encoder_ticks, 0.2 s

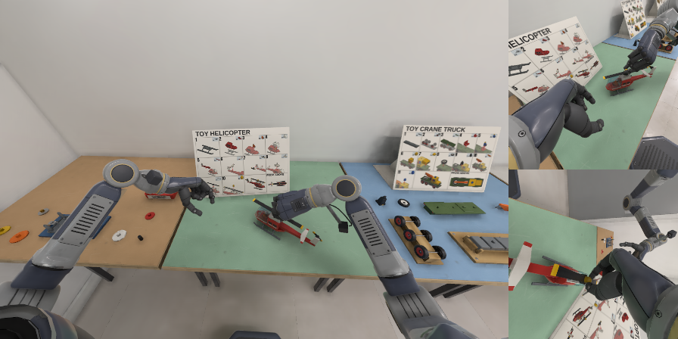R joints 41 42 -54 98 80 -84 -103, 481 -56 117, 56 38 -74, -56 83 0, 1, tips 15 35 124, 16 57 125, 6 44 64, -10 42 56, -22 41 51. L joints 67 61 -67 101 93 -78 5, 449 176 166, -24 -45 -86, -85 52 -3, 23, tips 16 -20 124, 15 -74 125, 7 -43 74, -10 -40 66, -21 -39 59. Torso joints 530. Base. Camera 118 5 601, 77 4 -64, 5 -100 0
2510,2524,1434,3167,2963,1092,877,1,15,35,124,16,57,125,6,44,64,-10,42,56,-22,41,51,2806,2737,1290,3197,3110,1158,2099,23,16,-20,124,15,-74,125,7,-43,74,-10,-40,66,-21,-39,59,530,0,0,2048

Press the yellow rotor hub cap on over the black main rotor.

2507,2529,1437,3170,2965,1091,883,0,16,45,121,17,48,122,6,45,63,-11,44,55,-22,42,51,2806,2738,1290,3197,3110,1158,2099,23,16,-21,124,15,-73,125,7,-43,74,-10,-40,66,-21,-39,59,530,0,0,2048
